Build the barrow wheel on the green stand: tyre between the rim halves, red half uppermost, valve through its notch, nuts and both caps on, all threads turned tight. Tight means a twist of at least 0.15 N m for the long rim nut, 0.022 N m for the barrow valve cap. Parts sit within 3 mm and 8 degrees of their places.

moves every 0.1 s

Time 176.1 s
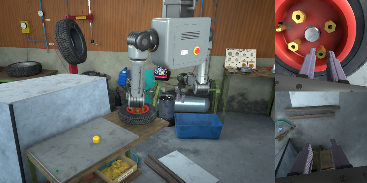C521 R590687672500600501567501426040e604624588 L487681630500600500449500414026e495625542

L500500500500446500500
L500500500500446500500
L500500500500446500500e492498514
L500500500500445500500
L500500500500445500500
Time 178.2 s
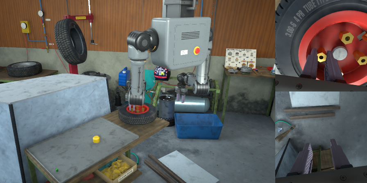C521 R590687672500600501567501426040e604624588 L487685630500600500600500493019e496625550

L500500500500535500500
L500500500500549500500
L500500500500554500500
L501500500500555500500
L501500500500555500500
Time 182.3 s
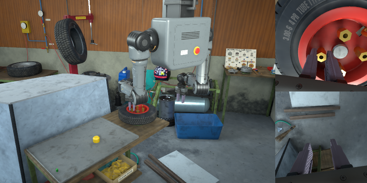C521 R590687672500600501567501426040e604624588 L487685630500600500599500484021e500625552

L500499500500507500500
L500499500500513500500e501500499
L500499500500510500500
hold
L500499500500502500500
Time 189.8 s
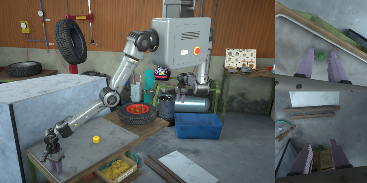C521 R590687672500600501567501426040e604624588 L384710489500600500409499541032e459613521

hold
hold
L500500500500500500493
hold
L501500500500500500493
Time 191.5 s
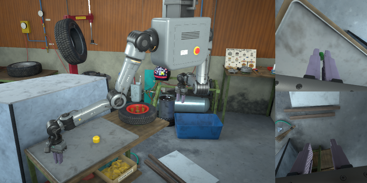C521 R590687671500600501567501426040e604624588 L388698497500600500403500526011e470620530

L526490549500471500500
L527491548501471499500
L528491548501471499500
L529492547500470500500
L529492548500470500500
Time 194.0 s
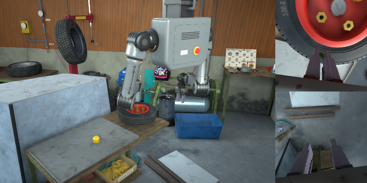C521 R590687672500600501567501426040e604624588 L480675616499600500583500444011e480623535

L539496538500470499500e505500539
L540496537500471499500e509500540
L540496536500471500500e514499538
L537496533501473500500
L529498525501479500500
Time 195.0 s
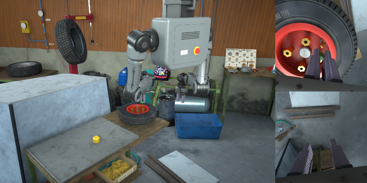C521 R590687672500600501567501426040e604624588 L507673640500600500600500509011e489622562

L500505503
L499510505
L500511504
L500510503
L500509502
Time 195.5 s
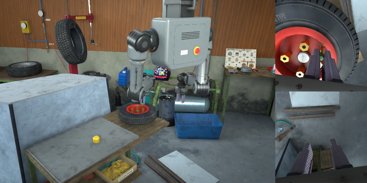C521 R590687672500600501567501426040e604624588 L507678642500600500600500509011e496622562

L500508500
L500506499
L499504500500504500500
L499502500500523500500
L499502500500543500500
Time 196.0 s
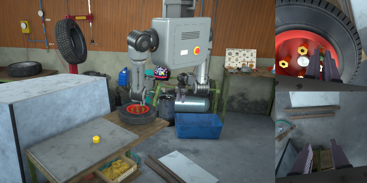C521 R590687672500600501567501426040e604624588 L507680642500600500600500493011e499623561

L499502500500553500500
L499502500500555500500
L499501500501555501500
L499501500501555501500
L499501500500555500500
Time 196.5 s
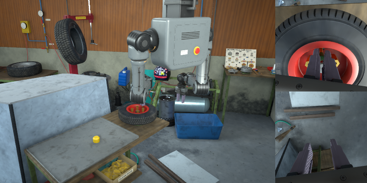C521 R590687672500600501567501426040e604624588 L507680642500600500555500417011e499624555

L499501500500555500500
L499501500500555501500
L499501500500555501500
L499501500500555500500
L499501500500555500500
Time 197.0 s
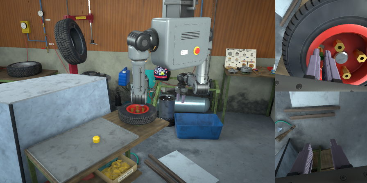C521 R590687672500600501567501426040e604624588 L507680642500600500447500415011e500625552

L499501500500555500500
L499501500500555500500
L499501500500555501500
L499501500500555501500
L499501500500555500500
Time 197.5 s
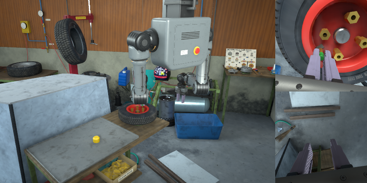C521 R590687672500600501567501426040e604624588 L507680642500600500400500492011e502625552

L499501500500555500500
L499501500500555501500
L499501500500555501500
L499501500500555500500
L499501500500555500500
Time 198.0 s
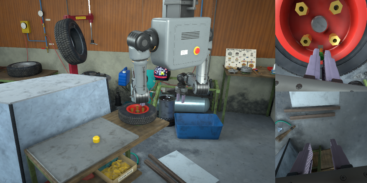C521 R590687672500600501567501426040e604624588 L507680642500600500452500588011e503624556

L499501500500555500500
L499501500500555501500
L499501500501555501500
L499501500500555500500e498498509
L499501500500555500500e499499505
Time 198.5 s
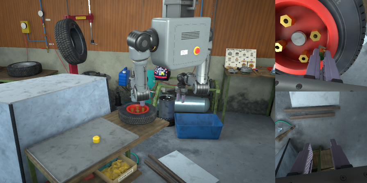C521 R590686672500600501567501426040e604624588 L507680642500600500551500586011e504622561

L499501500500555501500e498500500
L499501500500555501500e497500500
L499501500500556500500e497500500
L499501500500555500500e498500500
L499501500501551500500e498501500
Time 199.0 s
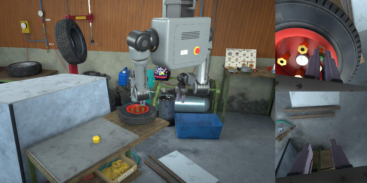C521 R590687672500600501567501426040e604624588 L507680642500600500600500499011e504622562

L499501500500532500500
L499501500500512501500
hold
hold
L499501500500500500510
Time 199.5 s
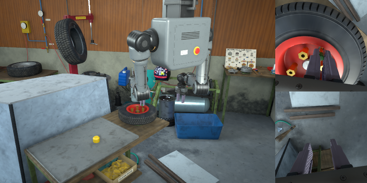C521 R590687672500600501567501426040e604624588 L507680642500600500596500470011e504622562

L499501500500500500508
hold
hold
hold
hold
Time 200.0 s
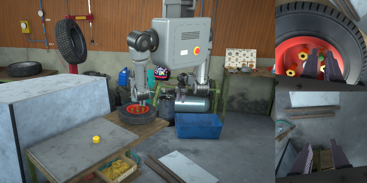C521 R590687672500600501567501426040e604624588 L507681642500600500596500470019e504622562

L500499500500496500500
L500499500500477500500
L500500500500456500500
L500500499500447500500
L500500499500445500500
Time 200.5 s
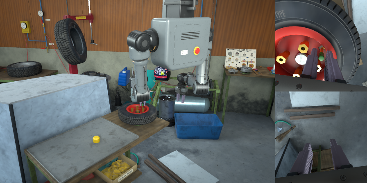C521 R590687672500600501567501426040e604624588 L507681642500600500597500526019e504623558

L500500500500445500500
L500500500500446500500
L500500500500446501500
L500500500500446501500
L500500500500446500500
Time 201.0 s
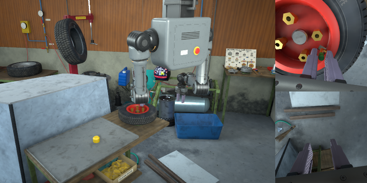C521 R590687672500600501567501426040e604624588 L507680642500600500526500597019e502624553

L499500500500446500500
L500500500500446500500
L500500500500446500500
L500500500500446500500
L500500500500445500500
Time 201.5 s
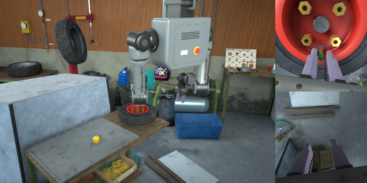C521 R590687672500600501567501426040e604624588 L507680642500600500430500571019e501625551

L500500500500445500500
L500500500500446500500
L500500500500446500500
L500500500500446500500
L500500500500446500500
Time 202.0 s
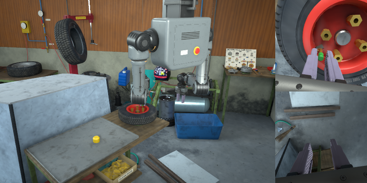C521 R590687672500600501567501426040e604624588 L507680642500600500403500474019e499625552

L500500500499446500500e497497512
L500500500499446500500
L500500501500445500500
L500501500500446500500
L500500500500446500500
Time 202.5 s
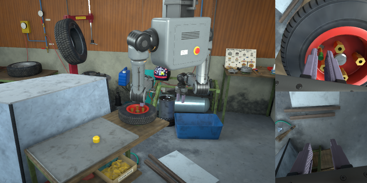C521 R590687672500600501567501426040e604624588 L507681642500600500474500403019e499623558

L500500500500446500500
L500500500500446500500e499498509
L500500500499446500500e498499504
L500500500499445500500e499499501
L499500500500445500500e500500500
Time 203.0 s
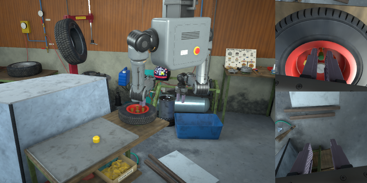C521 R590686672500600501567501426040e604624588 L507681642500600500571500429019e499622562

L500500500500450500493e500500501
L500500500500469500500
L500499501500489500500
hold
hold
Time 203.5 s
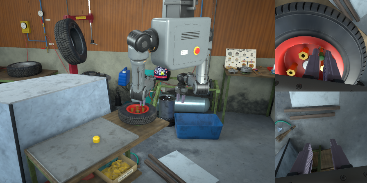C521 R590687672500600501567501426040e604624588 L507680642500600500596500471012e499622563

L500501499500500500495
hold
L499501500500500500496
L499501500500504500500
L499501500500524501500
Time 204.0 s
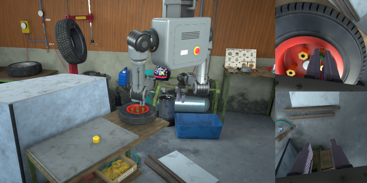C521 R590687672500600501567501426040e604624588 L507680642500600500595500469011e499622562

L499501500500544501500
L499501500500553500500
L499501500500555500500
L499501500500555500500
L499501500500555501500
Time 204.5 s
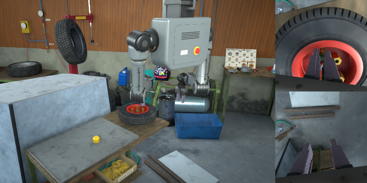C521 R590687672500600501567501426040e604624588 L507680642500600500530500405011e499624557

L499500500501556501500
L499500500500556500500
L499500500500555500500
L499500500500555500500
L499500500500556500500
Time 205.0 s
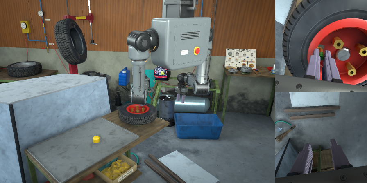C521 R590687672500600501567501426040e604624588 L507680642500600500433500426011e500625552

L499500500500556500500
L499500500500556501500
L499500500500555501500
L499500500500555500500
L499500500500555500500
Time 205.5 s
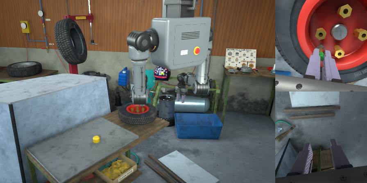C521 R590687672500600501567501426040e604624588 L507681642500600500403500523011e501625552

L499500500500554500500
L499500500500555500500
L499500500500555500500
L499500500500555501500
L499500500501555501500
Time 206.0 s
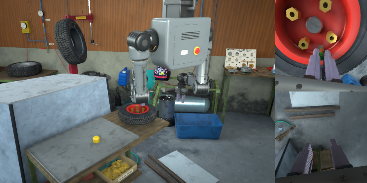C521 R590687672500600501567501426040e604624588 L507681642500600500471500596011e503624555

L499500500500555500500
L499500500500555500500
L499500500500555500500
L499500500500554501500
L499500500500554501500e499498509
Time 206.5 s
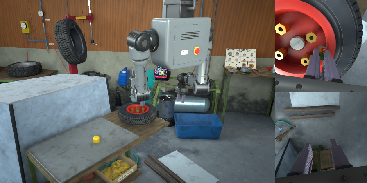C521 R590687672500600501567501426040e604624588 L507681642500600500568500573011e504623560

L499500500500555500500e500499504
L499500500500555500500e499500500
L499500500500554500500e499500500
L499500499500551500500e499500500
L499500499500532500500
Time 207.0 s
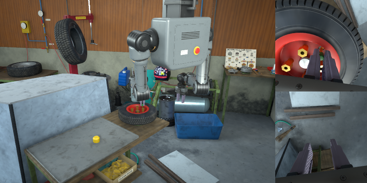C521 R590686672500600501567501426040e604624588 L507681642500600500598500480011e504622561

hold
hold
L499500500500500501510
L499500500500500501508
hold
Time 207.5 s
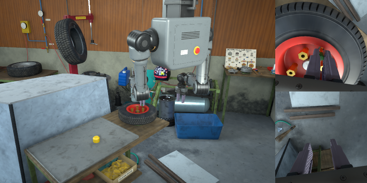C521 R590687672500600501567501426040e604624588 L507681642500600500595500470011e503622562

hold
hold
hold
L501500500500496500500
L500500500500476500500
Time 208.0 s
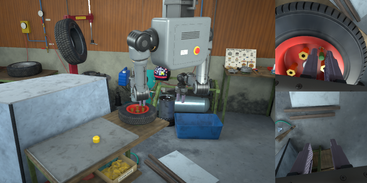C521 R590687672500600501567501426040e604624588 L507681642500600500596500473019e503622562

L500500500500456500500
L500500499500447500500
L501500499500446500500
L500500500501446500500
L500500500501446500500
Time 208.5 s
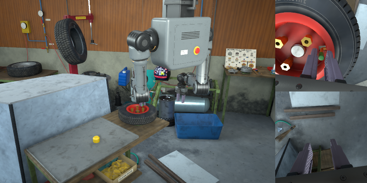C521 R590687672500600501567501426040e604624588 L507681642500600500578500563019e503624556

L500500500500446500500
L500500501500446500500
L500500500500446500500
L500500499500446500500
L500500500500445500500
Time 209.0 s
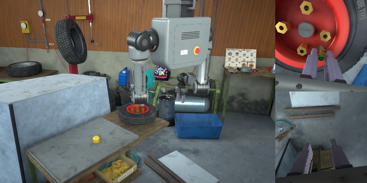C521 R590687672500600501567501426040e604624588 L507681642500600500484500599019e502624552

L500500500500446500500
L500500500500446500500
L500500500500446500500
L500500500500446500500
L500500500500446500500
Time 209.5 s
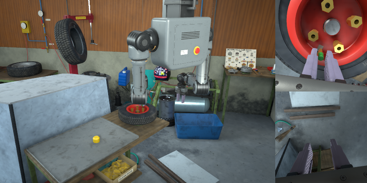C521 R590687672500600501567501426040e604624588 L507681642500600500407500536019e500624551

L500500500500446500500
L500500500500446500500
L500500500500446500500
L500500500500446500500
L500500501500446500500
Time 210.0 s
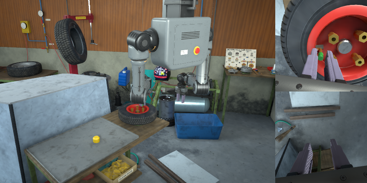C521 R590687672500600501567501426040e604624588 L507681642500600500422500437019e499624554

L500500501500445500500e499498515
L500499500500446500500
L500500500500446500500
L500500500499446500500
L500500500500446500500e500498508
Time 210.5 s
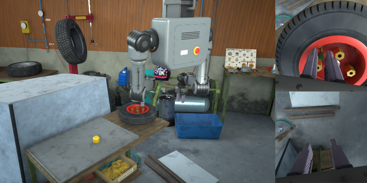C521 R590687672500600501567501426040e604624588 L507681642500600500515500401019e499623562

L500500500500446500500e501500501
L500500499500445500500e500500499
L500500500500445500500e500500499
L500500500500445500500e500500501
L500500500500445500500e500500500
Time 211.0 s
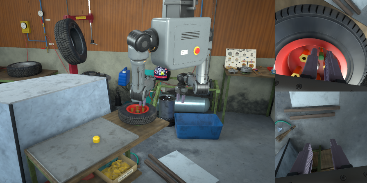C521 R590687672500600501567501426040e604624588 L507681642500600500593500464019e499622562

L500500501500450500500e500500500
L500500500500469500500
L500500500500489500500
hold
L500500500500500500493
hold
